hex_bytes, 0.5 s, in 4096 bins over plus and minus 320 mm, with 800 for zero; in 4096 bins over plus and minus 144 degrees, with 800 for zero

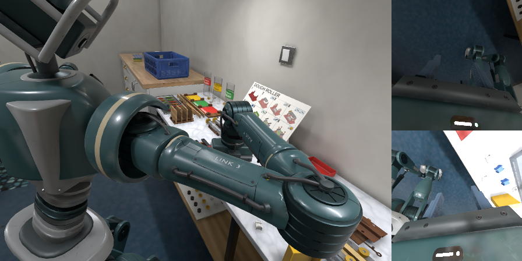R 113 418 490, -1 100 1, 100 1 2, 66. L -492 418 835, 0 100 0, 87 0 -49, 74. Base. Camera 597, 2 48 88, 100 -4 0

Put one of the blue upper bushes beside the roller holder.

80080080080080080065F80080080080080080053C8559F278A
